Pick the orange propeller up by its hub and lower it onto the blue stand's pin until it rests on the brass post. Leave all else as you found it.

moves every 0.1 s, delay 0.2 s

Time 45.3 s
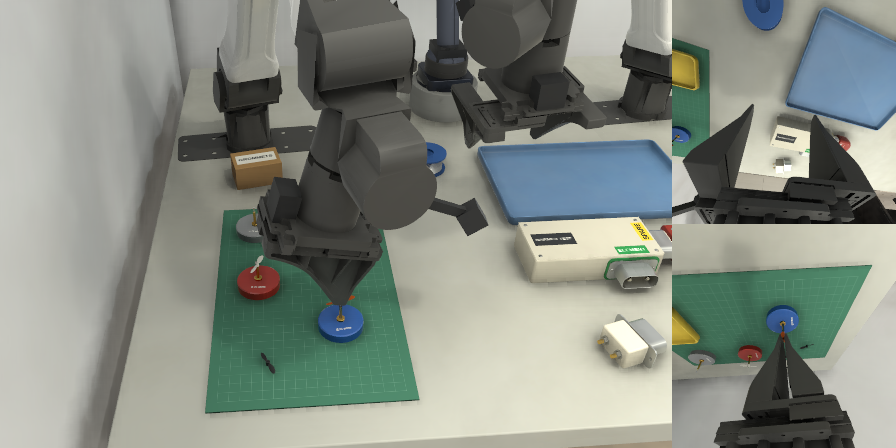C538 R503616368466594496533508406003 L546599417499600500599501516075

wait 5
R498507503502500501500
R500490498497500499500
R500486497496500498500
hold
R501486497
hold
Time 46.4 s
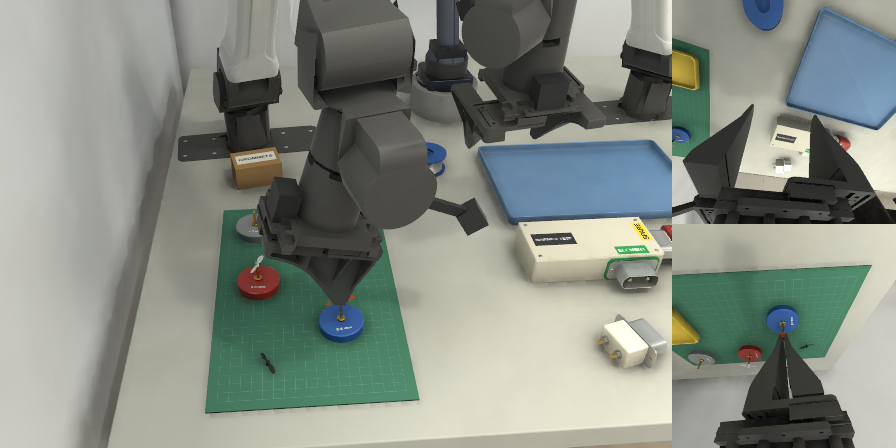C538 R503615368466594496533508406003 L546599417499600500599501516075

hold
hold
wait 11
R501487498496500498500
hold
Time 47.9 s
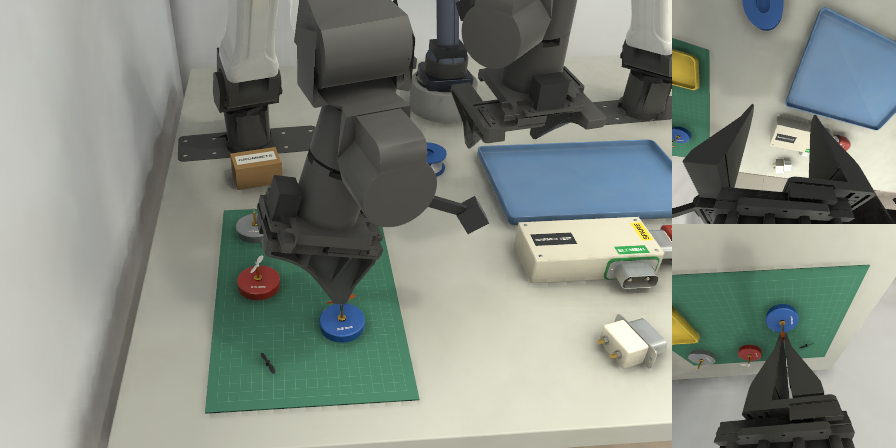C538 R503615368466594496533507406003 L546599417499600500599501516075

R499490498
hold
hold
hold
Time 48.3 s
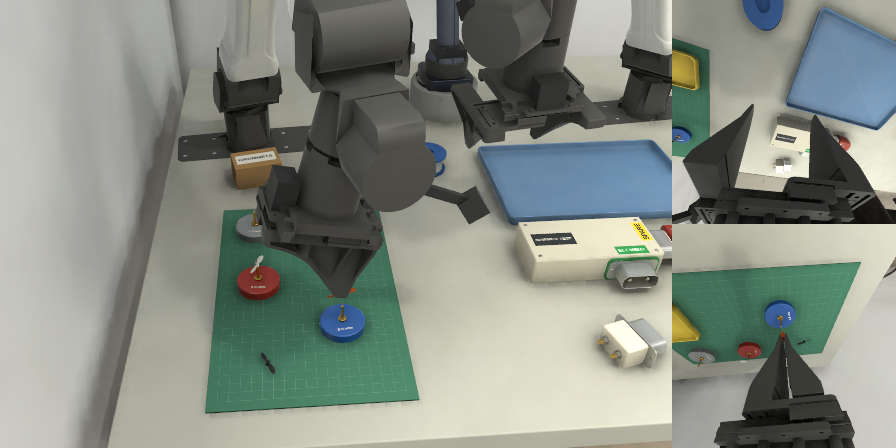C538 R503613368467594493533505406003 L546599417499600500599501516075

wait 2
R501498500499500503500
R503500500499500506500
R502500500498500508500
R503502499498500509500
R502503499498501509500
R501503499499501508500
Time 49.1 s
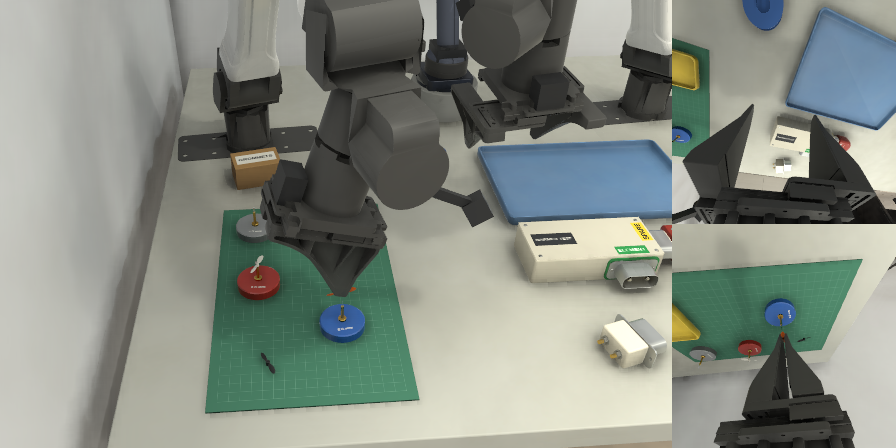C538 R504612368461591491533505406003 L546599417499600500599501516075

R501502499499501507500
R501501499499501506500
R501501499499501505500
hold
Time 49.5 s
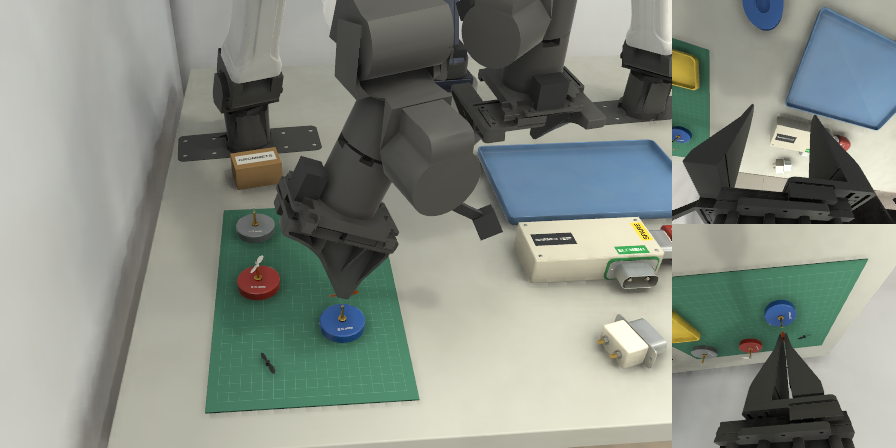C538 R504613368452587490531506405003 L546599417499600500599501516075

R501501499499500502500
hold
hold
hold
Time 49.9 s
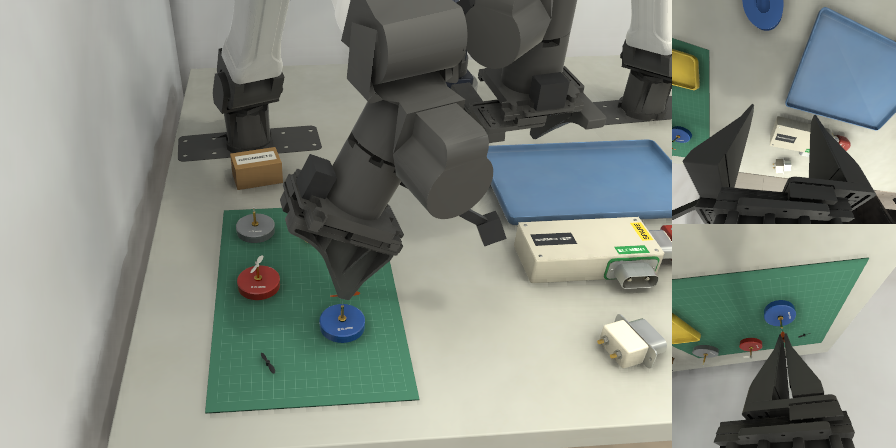C538 R504613368450586489530506405003 L546599417499600500599501516075

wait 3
R497504499501500501500
R494506499502500501500
R495506500
R496506500502500501500
hold
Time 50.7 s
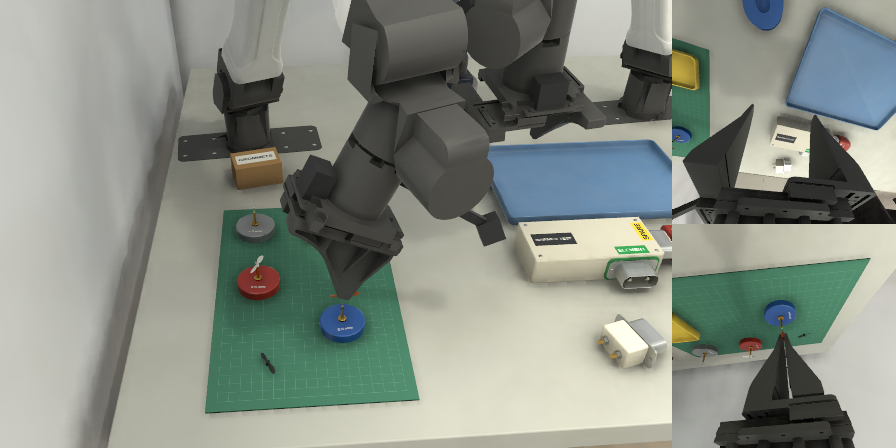C538 R503613368450586490531507405003 L546599417499600500599501516075

hold
R498505500
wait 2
R498507501502500501500
R499508501
R499508501502500501500
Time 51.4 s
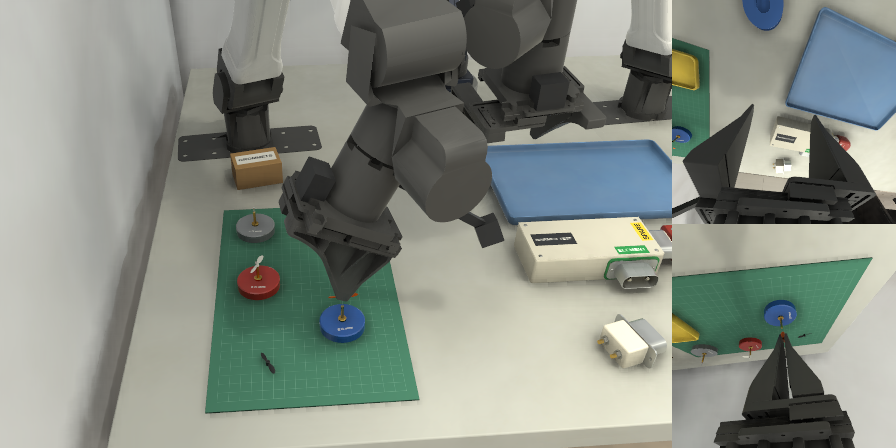C538 R503613368449586491531508405003 L546599417499600500599501516075

R498507501
R498508501502500501500
hold
R498509501503500501500
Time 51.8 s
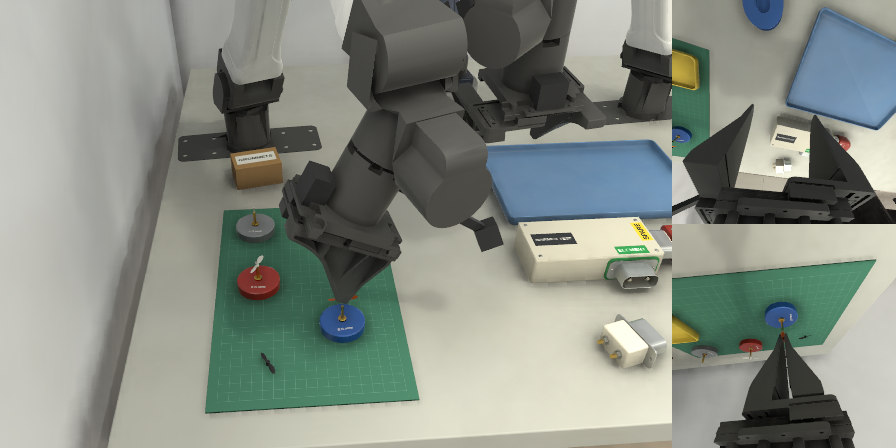C538 R503614368449586491531508405003 L546599417499600500599501516075

R498510501
R499510501503500501500
R498509502
R498508501502500501500
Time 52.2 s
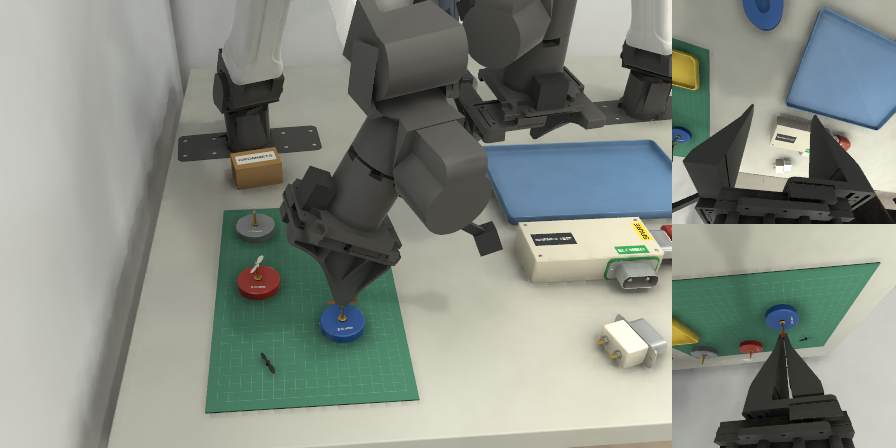C538 R503616368448585492530510405003 L546599417499600500599501516075

hold
R498507502
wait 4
R499504501501500501527
R500502501
hold
hold
R499502500
R499499500500500500500
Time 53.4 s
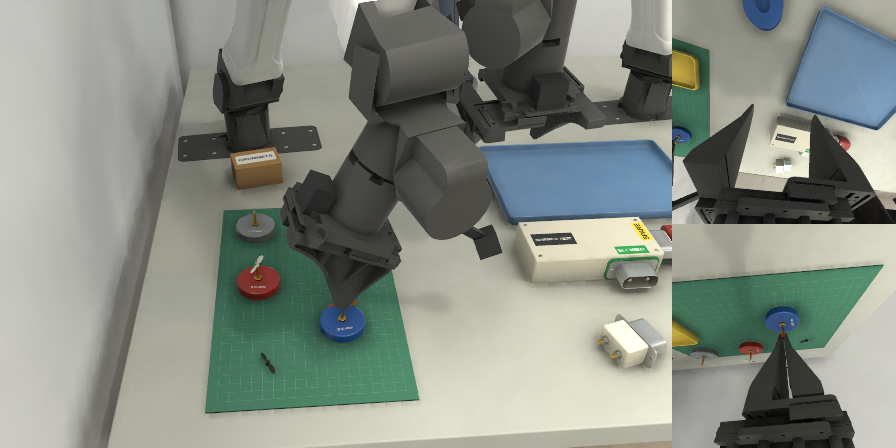C538 R503616368448585492531510405018 L546599417499600500599501516075

R499486499
R499471499498500499500
R499460499496499498500
R498457500495498497500
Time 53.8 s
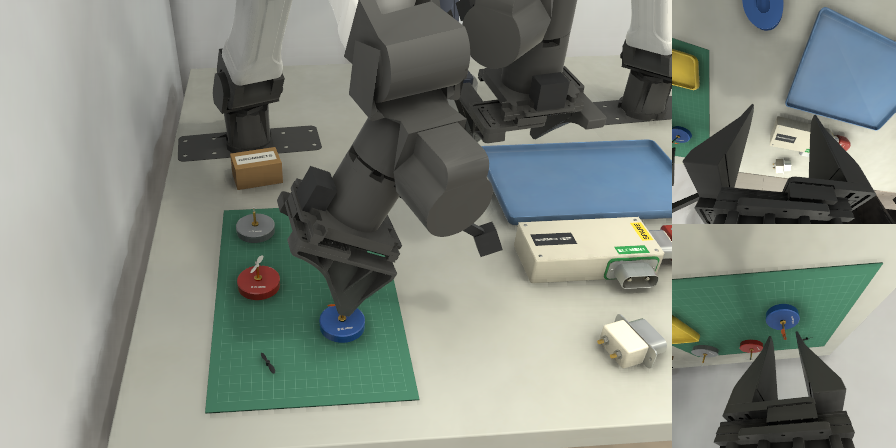C538 R503612368448585493530510405030 L546599417499600500599501516075

R499459500495498496500
R500466500495498496500
R500478500496499497500
hold
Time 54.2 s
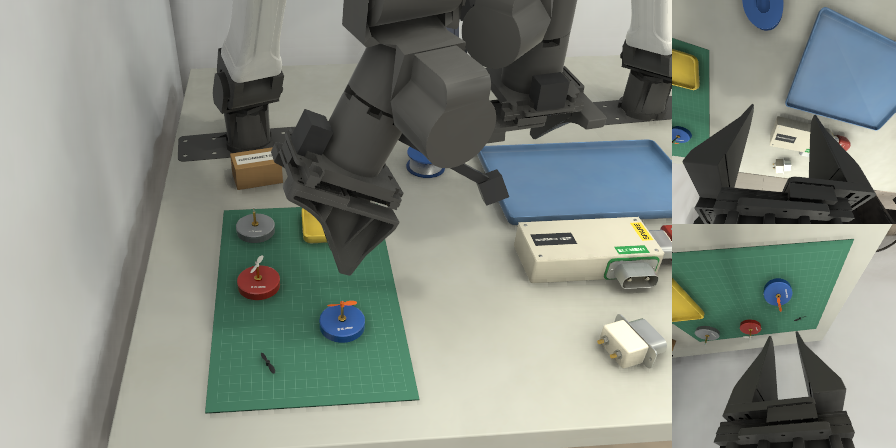C538 R503600368451586487533504406030 L546599417499600500599501516075

R499492501
hold
hold
hold
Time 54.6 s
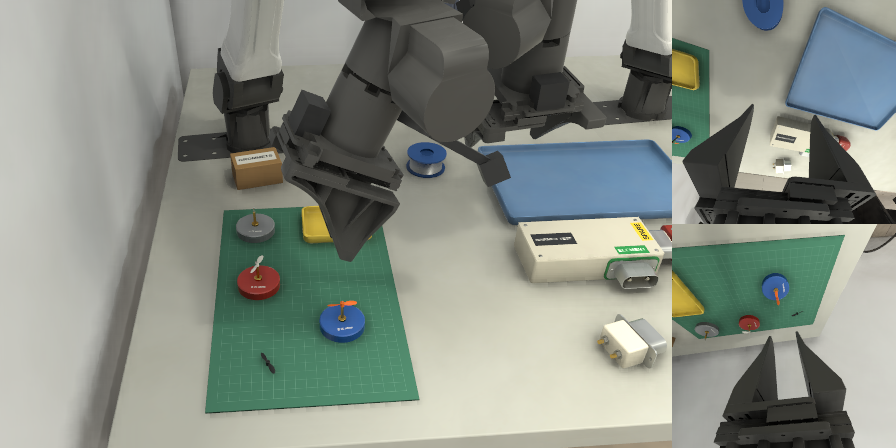C538 R503598368452587486533503406030 L546599417499600500599501516075

hold
hold
hold
hold
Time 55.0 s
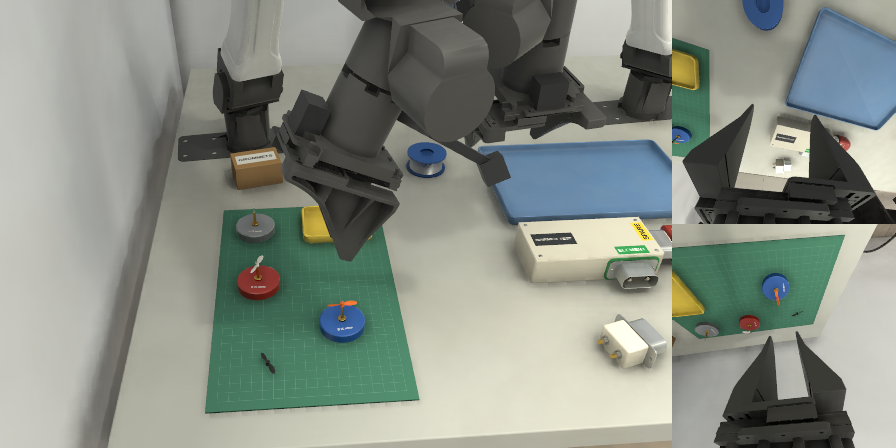C538 R503598368452587486533503406030 L546599417499600500599501516075

hold
hold
hold
hold
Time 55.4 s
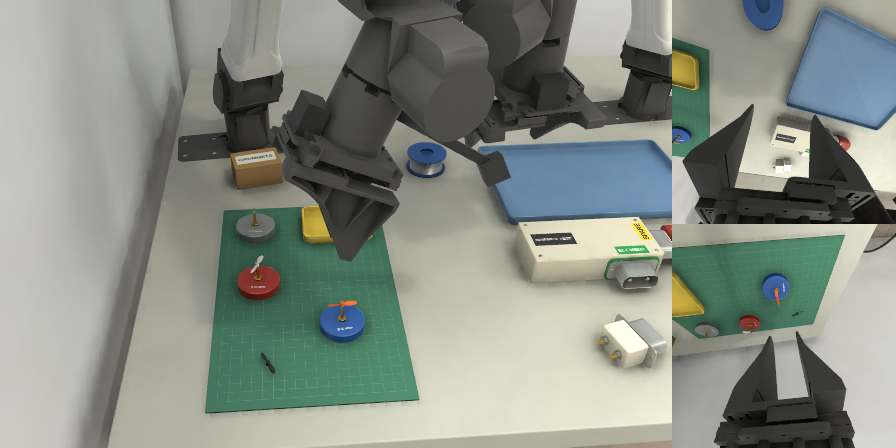C538 R503598368452587486533503406030 L546599417499600500599501516075

done
